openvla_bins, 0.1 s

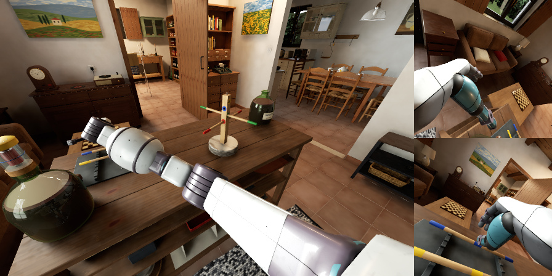R -510 -3 777, -20 51 83, -39 -82 41, 22, tips 21 37 153, 33 79 155, 9 80 154. L -692 78 183, -2 -4 100, 93 -38 0, 119, tips 21 14 152, 30 -130 154, 6 -130 154. Base. Camera 524, 0 -84 -55

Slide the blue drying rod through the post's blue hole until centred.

122 129 130 128 126 126 48 128 128 128 128 128 128 128 128 128 128 128 128 128 128 128 255 128 128 128 128 128 128 128 128 128 128 128 128
